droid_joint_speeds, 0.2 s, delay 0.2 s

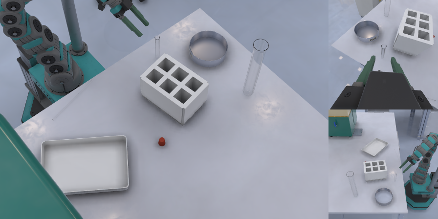R joints -59 -8 1 24 -27 23 35, 349 240 906, 64 30 -71, 42 -91 0, 47. Torso joints 182. Camera 1335 -492 2391, -38 33 -86, 64 77 1

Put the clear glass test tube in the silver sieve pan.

[0.22, 0.04, 0.06, 0.08, -0.07, -0.16, 0.02, 0.46, 0.000]
